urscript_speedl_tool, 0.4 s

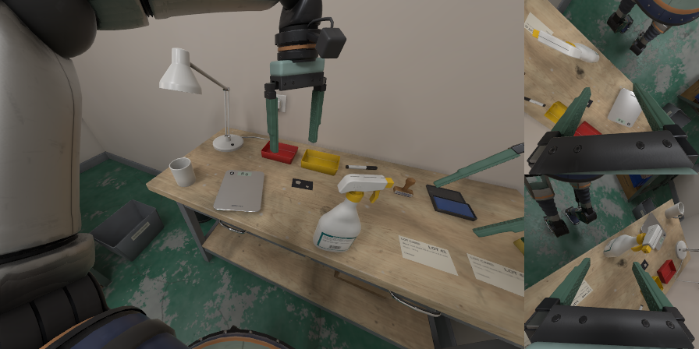R 344 234 194, -57 81 15, -39 -43 81, 80. L 65 177 313, 7 99 -13, -91 1 -41, 80. Camera 1305, 0 65 76, 100 0 0

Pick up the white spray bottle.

speedl(in_tool([-0.001, 0.003, 0.009, -0.47, 0.23, 0.48]), a=5) # right
rq_move(0) # right
speedl(in_tool([0.062, -0.072, 0.034, 0.15, 0.11, -0.67]), a=5) # left
rq_move(0) # left
